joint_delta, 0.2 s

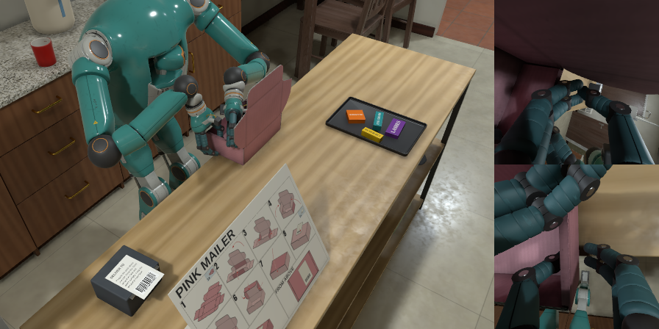R joints 65 51 -42 130 -124 99 -14, 439 -116 24, 34 13 -93, 5 -99 -12, 23, tips 0 -21 145, 12 19 146, -12 19 146. L joints 65 27 -45 110 -148 54 25, 519 -134 92, 51 -74 -43, 26 -35 90, 0, tips 0 10 145, 12 1 145, -12 4 143. Torso joints 434. Base. Camera 1178 -984 995, -43 60 -68, 81 58 0

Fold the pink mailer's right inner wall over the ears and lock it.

R502500501501501502501501t500500500i500501500m500500500 L504499507505498506500500t500497498i500497501m500489502 B500500500
